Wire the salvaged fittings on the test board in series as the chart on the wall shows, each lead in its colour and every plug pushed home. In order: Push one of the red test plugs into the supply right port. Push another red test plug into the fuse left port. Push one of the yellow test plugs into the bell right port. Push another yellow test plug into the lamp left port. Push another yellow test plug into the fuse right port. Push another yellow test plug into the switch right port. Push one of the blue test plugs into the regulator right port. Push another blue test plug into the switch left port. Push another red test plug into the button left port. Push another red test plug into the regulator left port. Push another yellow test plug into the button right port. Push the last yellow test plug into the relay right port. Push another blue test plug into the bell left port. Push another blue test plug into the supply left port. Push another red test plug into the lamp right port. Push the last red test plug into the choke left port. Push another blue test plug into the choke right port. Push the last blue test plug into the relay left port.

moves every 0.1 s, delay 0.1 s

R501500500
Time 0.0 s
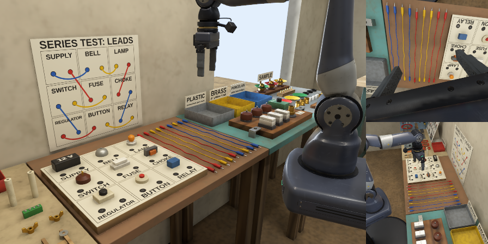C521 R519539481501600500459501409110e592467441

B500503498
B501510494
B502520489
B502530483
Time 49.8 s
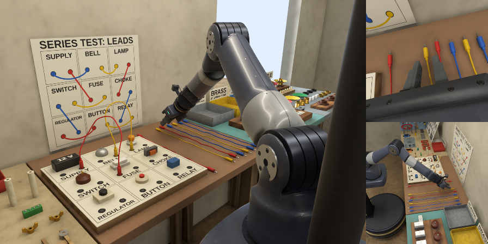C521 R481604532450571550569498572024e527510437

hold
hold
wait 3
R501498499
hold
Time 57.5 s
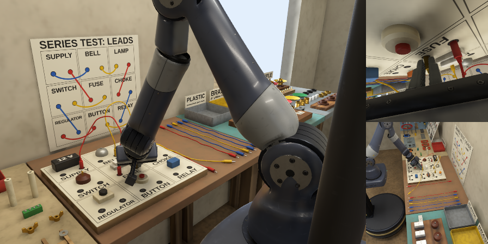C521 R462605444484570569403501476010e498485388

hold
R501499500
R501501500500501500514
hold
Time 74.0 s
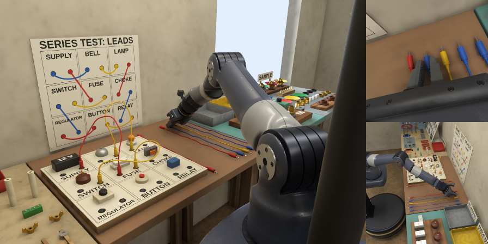C521 R485613549451571551572500569011e529530446

hold
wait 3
R501494499501499499500
R501488497501498496500
R501476493502494490500
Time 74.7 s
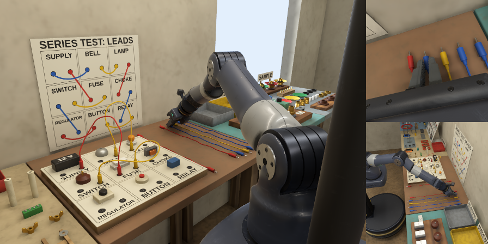C521 R485612549452571551572498570010e529530446

R501466487503490484500
R504457478504488476500
R507451470505486470500
R508448463506485466500
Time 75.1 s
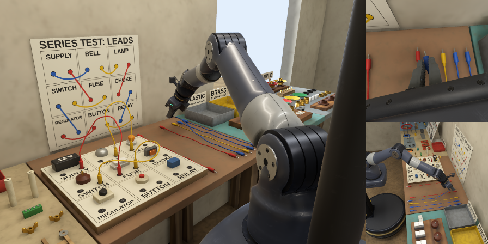C521 R486596542466581548556476579010e527517441

R509449458507486464500
R508452453508486464500
R506456449509484465500
R503461445510482467500
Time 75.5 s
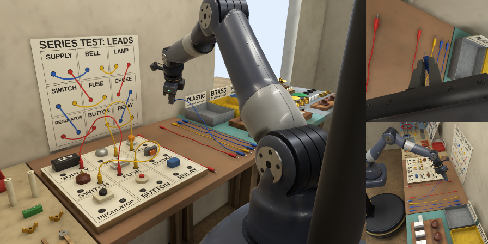C521 R489575524499584554516447583010e522495423

R500465442511481468500
R497470440512479470500
R494476439511476472500
R491482436511474475500
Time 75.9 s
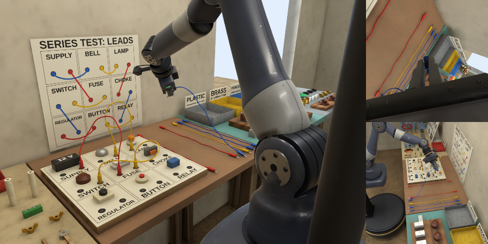C521 R488560499516570570464438570010e521479401

R489489435510473478500
R487496435508472480500
R485502434506472483500
R483508434504473485500
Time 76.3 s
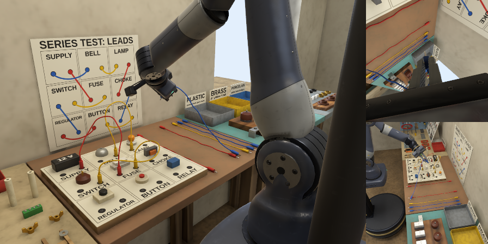C521 R482556471505555583423449538010e527470381

R482514434503473487500
R482519435500474489500
R482524435498476490500
R482529437497479490500
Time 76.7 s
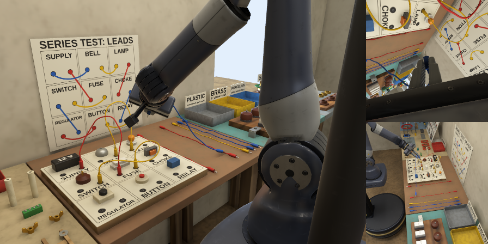C521 R473562443482554582406465503010e533467370

R482534439496480489500
R483538443496482488500
R484542447496483487500
R485545455496485487500
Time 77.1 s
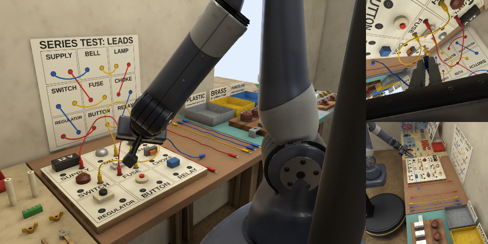C521 R465576417469561573405480477010e527468366

R488545462497487487500
R491541473498491488500
R495533483499495491500
R498522492499497494500
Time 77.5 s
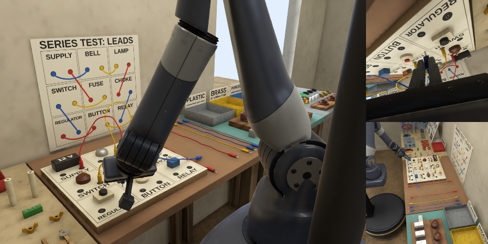C521 R459595403470569566408496462010e509474363

R499512497
R500505500499500499500
hold
hold
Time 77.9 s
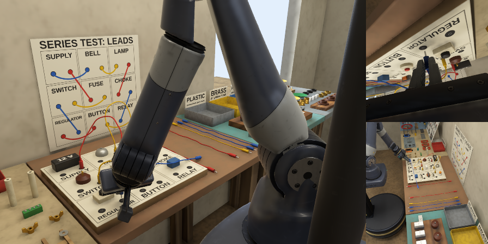C521 R459599401472571564408500460010e502477362

hold
hold
R502499501
R502499502
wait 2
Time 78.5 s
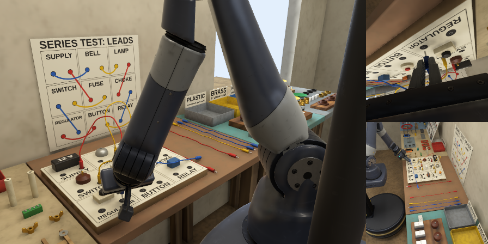C521 R459599402472571564408500460010e503477363

hold
R501503500501500499500
R501506500502500498500
R500506500
R500505501
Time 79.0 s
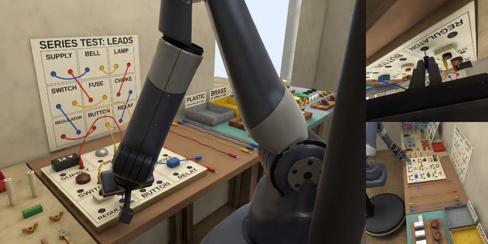C521 R459601402473571566408502460010e501479362

R501505501
R502505500
R501508501
R501509501
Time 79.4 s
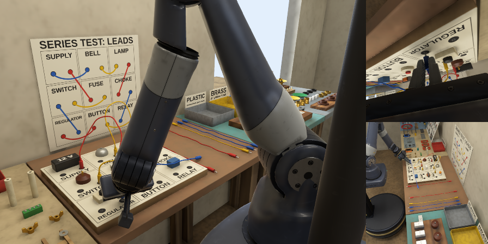C521 R459603402473570566408502460010e498480362

R501509501
R501509501
hold
hold
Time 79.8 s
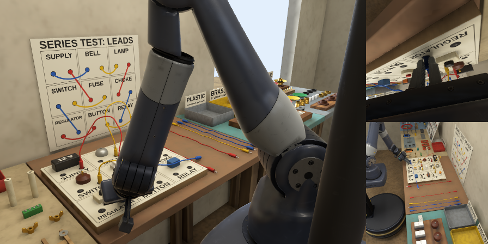C521 R459605402473569567408502460010e495482362

R501502501
R501499501
R501498501
hold
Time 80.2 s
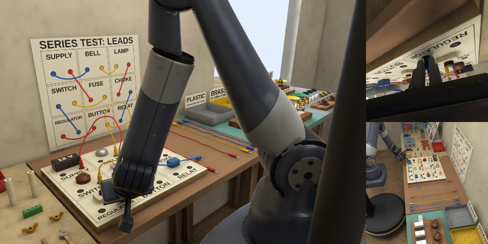C521 R459605402473570566408502460010e496482362

hold
R501500501500500500500
R501502501500500500514
hold
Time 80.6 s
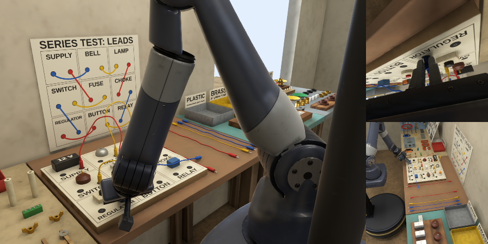C521 R459605402473571565408502460010e496481362

hold
hold
R501499499
R502495497
R504489494
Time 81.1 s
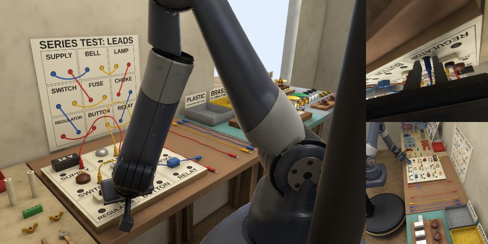C521 R459606402473571565408502460024e496482362

R507483489501498499500
R510479485502496497500
R514477486502493492500
R519477491503489486500
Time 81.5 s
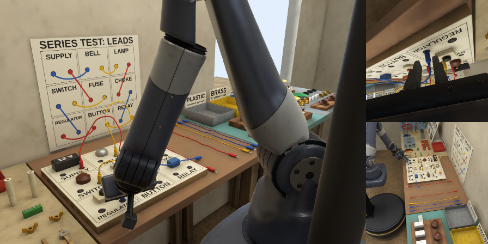C521 R461599397473570566410505458024e504477359

R522481501505484481500
R525485511506481476500
R526487520506481473500
R527489525506482472500
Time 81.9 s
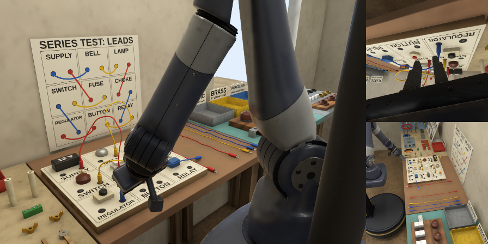C521 R471590397478573565426531440024e518470360

R527491530505483472500
R527492533504484472500
R526492535502485471500
R525493537500487471500
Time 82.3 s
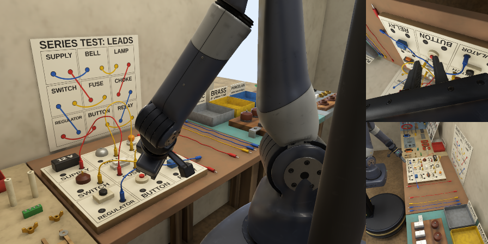C521 R482586409493575565463559428024e527468364

R523495539498488471500
R522497540496487470500
R520498541494487470500
R519499542492487470500
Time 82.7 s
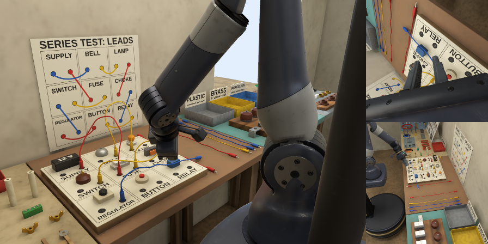C521 R493584425513577563506562422024e527468370

R516501542489487471500
R513502541486486472500
R511506538484485474500
R509510532484485477500
